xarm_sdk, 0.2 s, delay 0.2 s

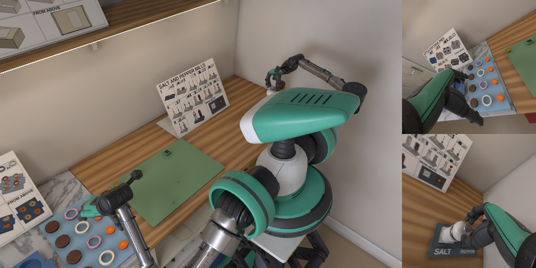R 434 -614 187, -2 0 -100, 98 -22 -2, 34, tips 15 22 124, 24 71 125, 6 71 125, -10 40 66, -22 39 59. L 342 480 239, 0 0 -100, -96 -26 0, 96, tips 15 12 123, 21 -106 124, 4 -106 125, -13 -107 122, -28 -104 102. Base. Camera -231 654 1037, 52 -55 -65, -73 -69 0
right.set_servo_cartesian([434.4, -613.9, 187.2, -179.1, 0.5, 77.3])
right.set_gripper_position(300)
right.move_thumb(14.8, 22.4, 124.3)
right.move_index(23.7, 71.3, 125.4)
right.move_middle(6.2, 71.2, 125.5)
right.move_ring(-9.8, 40.0, 65.7)
right.move_little(-21.6, 39.5, 59.4)
left.set_servo_cartesian([342.0, 480.1, 239.0, -180.0, -0.2, -74.6])
left.set_gripper_position(850)
left.move_thumb(15.1, 12.0, 123.1)
left.move_index(21.1, -105.7, 124.2)
left.move_middle(4.0, -106.2, 125.3)
left.move_ring(-12.5, -106.9, 121.5)
left.move_little(-28.1, -104.4, 102.2)
base.move(0.0, 0.0, 0.0)

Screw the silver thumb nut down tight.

right.set_servo_cartesian([433.9, -614.3, 186.9, -179.7, 0.1, 122.9])
right.move_thumb(15.1, 22.8, 124.3)
right.move_middle(6.1, 70.6, 125.5)
right.move_ring(-9.8, 40.7, 64.9)
right.move_little(-21.2, 39.5, 58.8)
left.set_servo_cartesian([342.1, 480.1, 238.9, -180.0, -0.2, -74.6])
base.move(-0.1, 0.0, 0.0)
